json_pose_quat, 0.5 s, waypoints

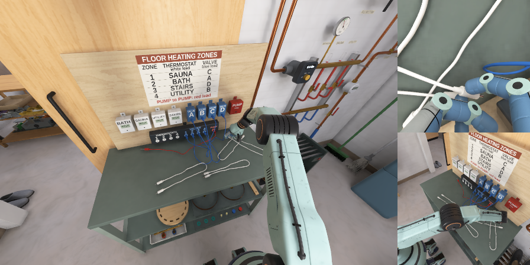R 655 -211 26, 32 30 -90, 66 61 44, 19, tips 0 28 100, 12 4 134, -12 3 134. Base. Camera 53 186 685, 72 -21 -66, -28 -96 0
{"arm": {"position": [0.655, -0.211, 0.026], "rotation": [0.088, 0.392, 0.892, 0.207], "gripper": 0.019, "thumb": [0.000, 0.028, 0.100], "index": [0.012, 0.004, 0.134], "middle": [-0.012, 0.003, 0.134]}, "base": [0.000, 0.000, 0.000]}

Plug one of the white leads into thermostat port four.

{"arm": {"position": [0.651, -0.213, 0.039], "rotation": [0.088, 0.394, 0.891, 0.206], "gripper": 0.005, "index": [0.003, 0.002, 0.129], "middle": [-0.003, 0.001, 0.129]}}
